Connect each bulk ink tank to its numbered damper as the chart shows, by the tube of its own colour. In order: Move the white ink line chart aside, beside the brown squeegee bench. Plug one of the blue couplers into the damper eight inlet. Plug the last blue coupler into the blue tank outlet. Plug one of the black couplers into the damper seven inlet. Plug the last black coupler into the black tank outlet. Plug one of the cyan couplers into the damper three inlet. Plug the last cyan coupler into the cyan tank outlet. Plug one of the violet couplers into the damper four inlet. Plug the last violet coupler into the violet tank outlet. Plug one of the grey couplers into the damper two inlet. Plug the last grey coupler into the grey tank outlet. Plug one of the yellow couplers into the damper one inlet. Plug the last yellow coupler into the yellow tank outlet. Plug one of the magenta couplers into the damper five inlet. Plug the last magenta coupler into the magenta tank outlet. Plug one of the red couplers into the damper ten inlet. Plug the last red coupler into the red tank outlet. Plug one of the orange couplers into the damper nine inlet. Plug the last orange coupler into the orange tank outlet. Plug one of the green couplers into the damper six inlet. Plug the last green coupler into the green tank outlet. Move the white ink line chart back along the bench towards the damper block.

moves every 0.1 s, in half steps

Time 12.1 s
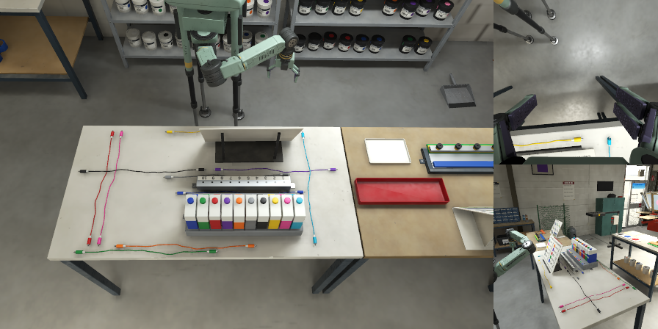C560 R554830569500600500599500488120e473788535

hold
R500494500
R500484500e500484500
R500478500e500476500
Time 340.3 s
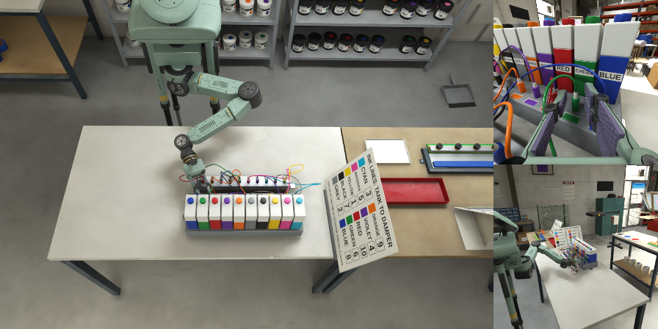C560 R464840414539520410408500460034e513803517

hold
hold
hold
R493498503
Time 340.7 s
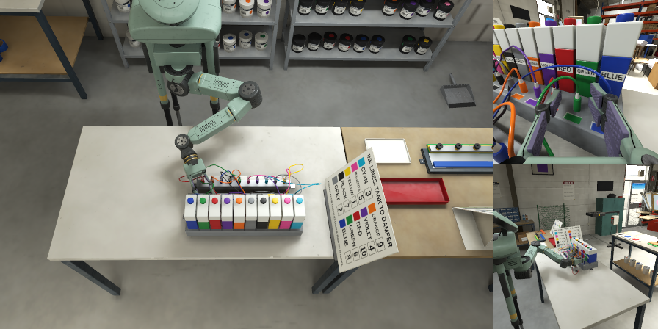C560 R465840414540520410409500459049e513803518

R488490521499500504500
R480478542500500514500
R476464566501498540500
R471454580505496567500
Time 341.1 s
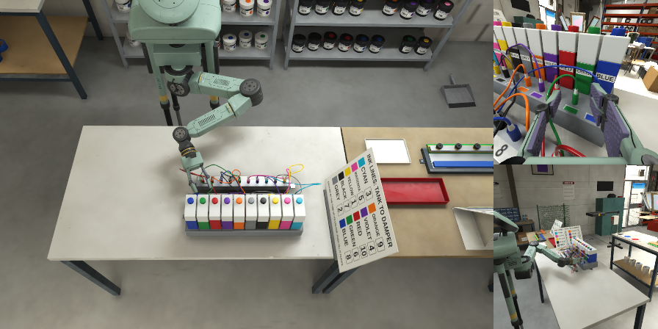C560 R461835423537526411410487459050e515804523

R469444583509490589500
R467434572514484602500e519552540
R464424548518478610500e503540502
R462418515523472606500e491522460
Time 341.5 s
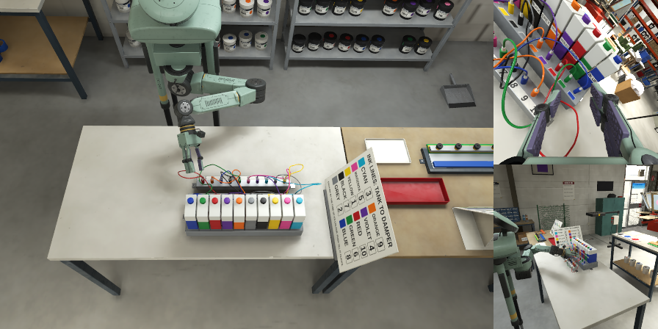C560 R454821438517554418445436447050e519813531

R459416481528468603500e477504425
R458416456534464602500e465490410
R458418439538458600500e454476405
R459422433542456593500e450470411
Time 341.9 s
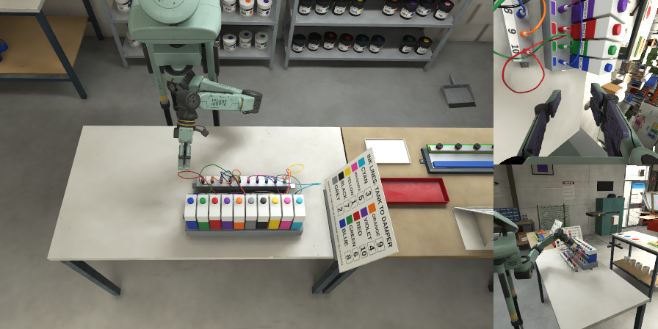C560 R445803430487575435516437424050e512811513

R460422431544452584500e444458419
R461418426544446577500e436446424
R459414423540438565500e431432435
R460414418535430554500e424422444
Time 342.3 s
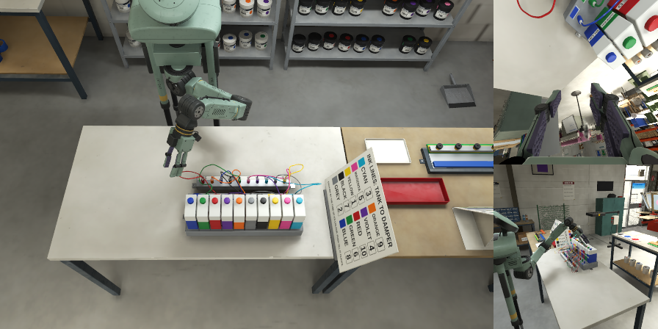C560 R437786414464579451570488429050e498799497

R459410415533424550500e410414447
R461412416531426546500e402416456
R463416423527434541500e393420462
R467422428523442533500e383424472
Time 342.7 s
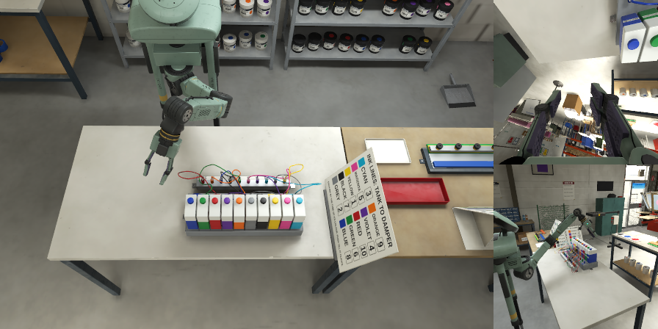C560 R428767397462579452592530476050e476781486

R474440443516456523500
R483460461506474512500
R496480478501486506500
hold
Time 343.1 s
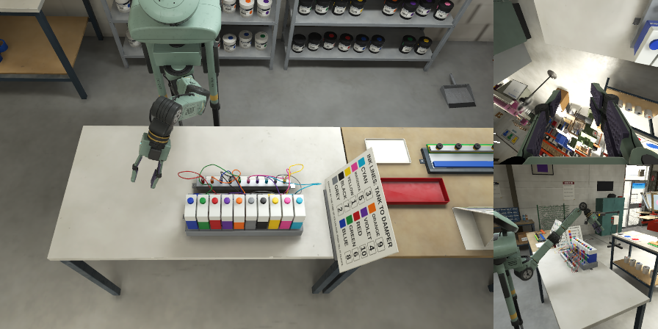C560 R423757388462579451590543499050e457771483

hold
R501500498
hold
B500501500
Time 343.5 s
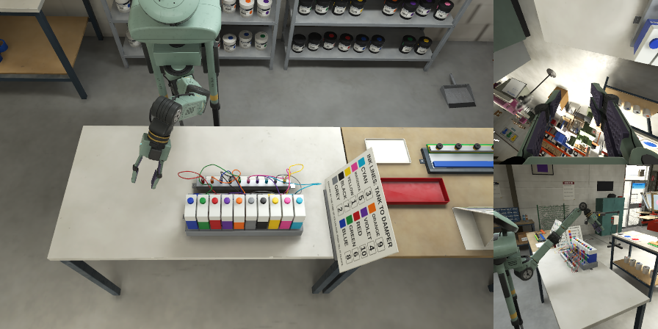C560 R424757388463578450590543500050e458771483

B500503500
B500505500
B500507500
B500509500
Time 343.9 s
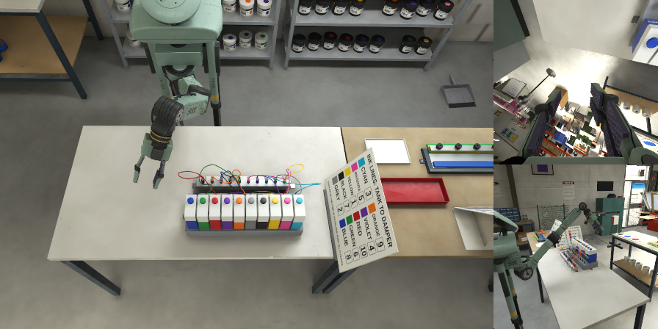C560 R426757388463578450591543500050e460771484

B500512500
B500514500
B500516500
B501518500
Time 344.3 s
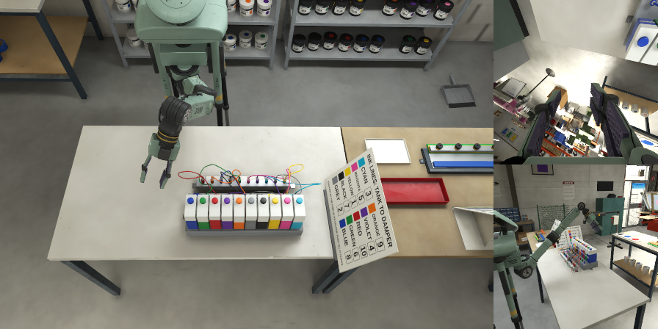C560 R431757388463578450591542500050e466771484

B501520500
B500522500
B500524500
B500526500
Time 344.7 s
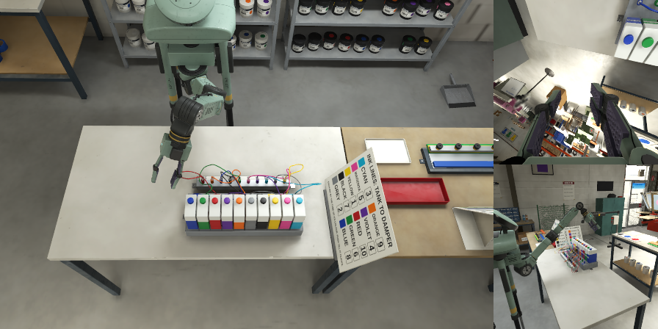C560 R441757388463578450591542500050e475771484

B501528500
B501530500
B501531500
B500532500
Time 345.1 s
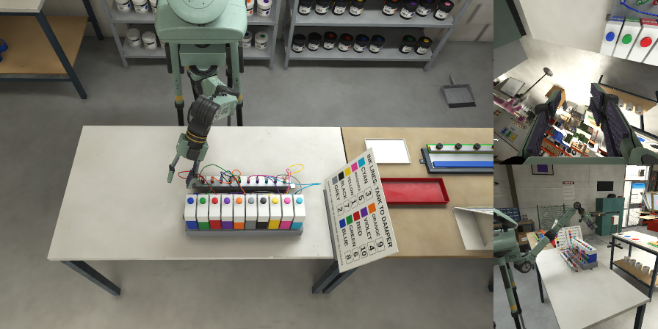C560 R454757388463578450591542500050e488771484

B500534499
B500536500
B501537500
B501539500
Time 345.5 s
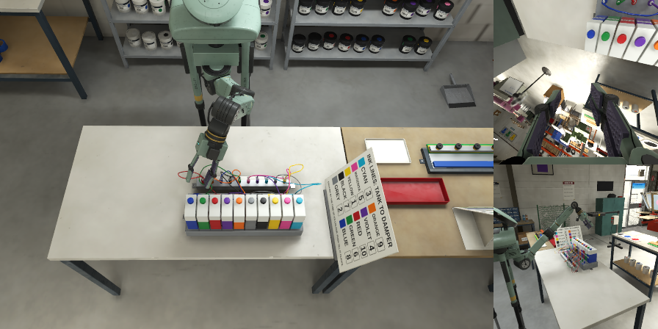C560 R469757388463578450591542500050e503771484

B501539500
B500540500
B500541500
B501542500
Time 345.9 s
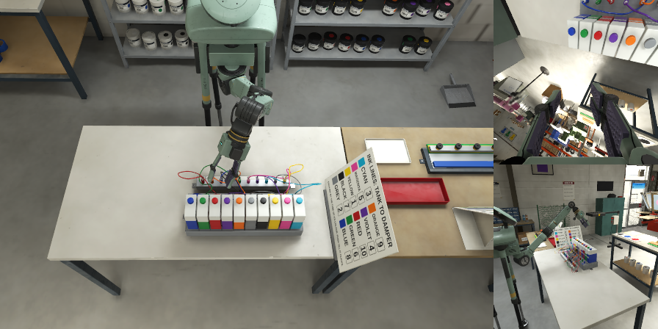C560 R486757388463578450591542500050e521771484

B501543500
B501545499
B501545499
B501545500
